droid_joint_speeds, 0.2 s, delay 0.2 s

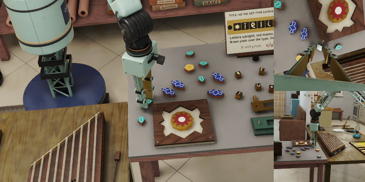R joints 56 51 87 0 41 -29, 522 -728 34, 0 0 -100, -44 -90 0, 37. Torso joints 149. Camera 600 -1916 1257, -6 71 -70, 99 -2 -11

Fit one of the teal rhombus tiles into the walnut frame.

[0.00, 0.00, 0.00, 0.00, 0.00, 0.00, 0.91, 0.000]
